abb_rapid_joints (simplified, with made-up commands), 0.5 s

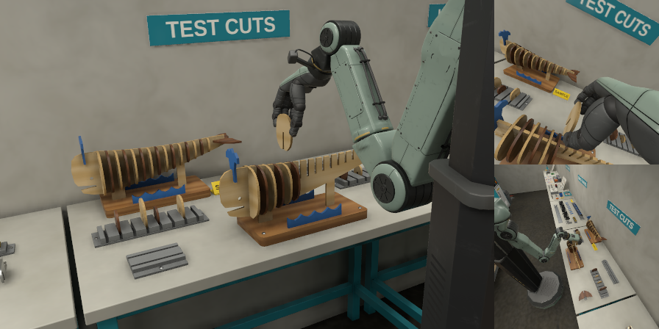R joints -26 15 134 7 -107 14, 498 261 1058, -2 22 -97, 94 34 5, 60, tips 19 17 149, 27 103 150, 5 88 148, -16 91 146. Torso joints 669. Base. Camera -574 341 1307, 95 2 -31, 1 -100 -5
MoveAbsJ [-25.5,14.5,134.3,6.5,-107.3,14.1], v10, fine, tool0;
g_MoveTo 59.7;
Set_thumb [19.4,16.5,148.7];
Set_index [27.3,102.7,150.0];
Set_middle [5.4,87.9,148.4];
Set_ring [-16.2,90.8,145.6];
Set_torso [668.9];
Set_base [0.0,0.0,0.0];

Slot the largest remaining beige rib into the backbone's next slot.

MoveAbsJ [-21.9,9.3,138.4,8.7,-106.8,11.7], v100, fine, tool0;
g_MoveTo 44.7;
Set_thumb [22.6,40.6,145.4];
Set_index [27.2,79.1,147.9];
Set_ring [-16.2,90.6,145.5];
